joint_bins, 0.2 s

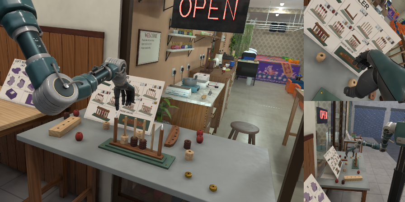R joints -34 19 59 110 41 -63 -3, 209 -572 172, 1 -2 -100, 78 -63 2, 63, tips 15 8 125, 21 85 126, 3 85 125, -13 86 122, -28 88 110. Torso joints 884. Base. Camera -784 -303 504, 88 -38 -28, -37 -93 9

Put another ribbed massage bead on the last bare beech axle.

154 127 105 124 94 123 151 167 128 128 128 128 128 128 128 128 128 128 128 128 128 128 128 129 128 128 128
